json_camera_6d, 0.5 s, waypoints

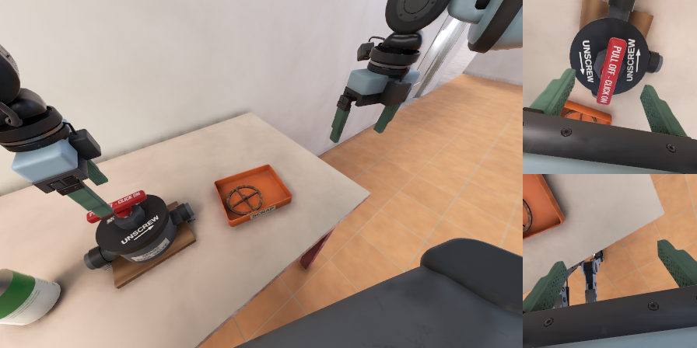R 217 -96 389, 0 70 72, 95 -22 22, 110. L -297 35 322, 0 69 72, -60 -58 56, 80. Base. Camera 463, 0 -70 -72
{"right": {"position": [0.217, -0.096, 0.389], "rotation": [-0.310, -0.684, 0.661, 0.951, -0.223, 0.215], "gripper": 0.110}, "left": {"position": [-0.297, 0.035, 0.322], "rotation": [-0.802, 0.432, -0.413, -0.598, -0.577, 0.557], "gripper": 0.080}, "base": [0.000, 0.000, 0.000]}

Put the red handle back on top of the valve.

{"right": {"position": [0.216, -0.096, 0.390], "rotation": [-0.309, -0.684, 0.661, 0.951, -0.223, 0.215], "gripper": 0.110}, "left": {"position": [-0.323, 0.026, 0.261], "rotation": [-0.802, 0.430, -0.415, -0.597, -0.575, 0.559], "gripper": 0.080}, "base": [0.000, 0.000, 0.000]}
